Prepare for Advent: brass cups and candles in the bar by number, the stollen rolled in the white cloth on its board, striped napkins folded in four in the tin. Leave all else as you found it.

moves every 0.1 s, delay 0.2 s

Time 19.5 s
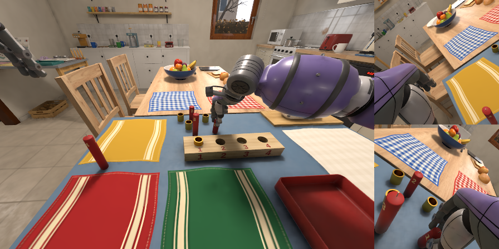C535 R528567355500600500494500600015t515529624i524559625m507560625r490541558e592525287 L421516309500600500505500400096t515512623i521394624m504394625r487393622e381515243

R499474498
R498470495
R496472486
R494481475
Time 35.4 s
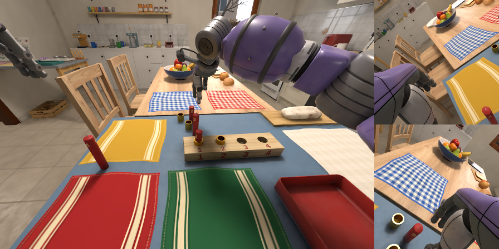C535 R508552372500600499494501600037t515521624i524573626m506573625r490540566e564517297 L421516309500600500505500400096t515512623i521394624m504394625r487393622e381515243

R496526503
R499520500
R500515500
R500508500
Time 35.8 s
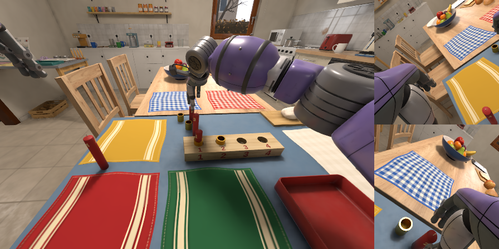C535 R505562374500600500494500600037t515521624i524573626m506573625r490540566e562522299 L421516309500600500505500400096t515512623i521394624m504394625r487393622e381515243

hold
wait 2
Rt500505500i500494500m500496500
hold
Rt500505500i500494500m500496500
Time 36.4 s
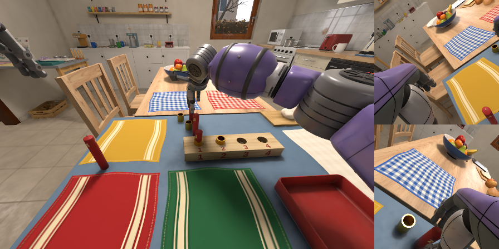C535 R505564374500600500494500600036t515521624i524572626m506573625r490540566e562523299 L421516309500600500505500400096t515512623i521394624m504394625r487393622e381515243

Rt500504500i499494500m500496500
Rt500504500i500494500m500496500
Rt500504500i500494500m500496500
Rt500504500i500494500m500496500
